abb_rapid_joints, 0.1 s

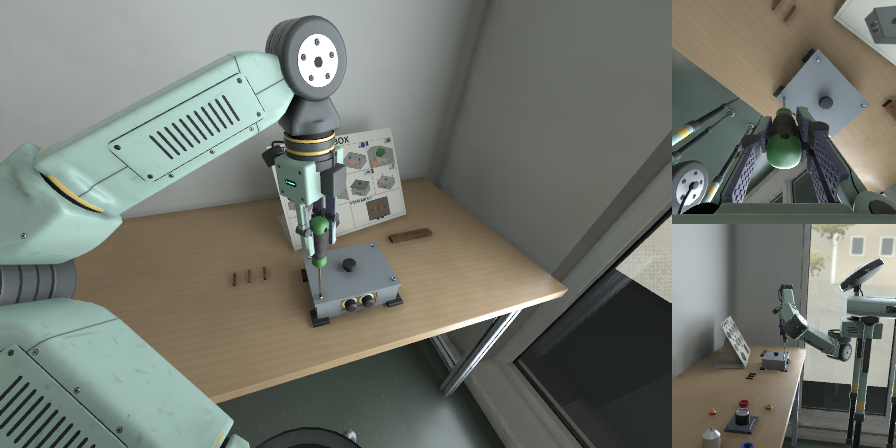R joints -53 113 51 115 51 111 -119, 539 -72 231, 0 0 -100, 65 -76 0, 31. Torso joints 598. Base. Head -16 37. Camera 240 -23 491, 77 -21 -61, -27 -96 0
MoveAbsJ [-52.8,112.6,51.0,114.9,50.7,111.5,-118.6], vmax, fine, tool0;
g_MoveTo 30.5;
Set_torso [597.8];
Set_base [0.0,0.0,0.0];
Set_head [-15.6,37.4];

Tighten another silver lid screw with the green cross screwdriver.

MoveAbsJ [-51.4,111.0,51.0,114.9,51.5,112.8,-90.2], vmax, fine, tool0;
g_MoveTo 0.0;
Set_base [0.0,-0.1,0.0];
Set_head [-15.5,37.4];
